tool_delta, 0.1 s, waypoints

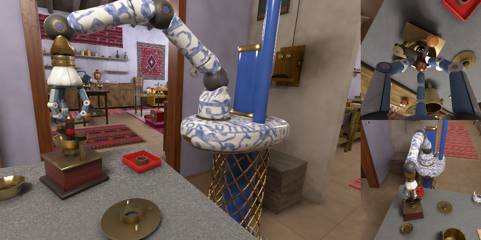R -341 130 582, 2 100 -1, 73 -2 -69, 36, tips 0 -26 146, 23 13 146, -22 13 147. Base. Camera 1140, 1 22 98, 100 -4 0

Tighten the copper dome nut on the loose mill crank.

R500500500499500443501t500500500i499500500m500500500 B500500500
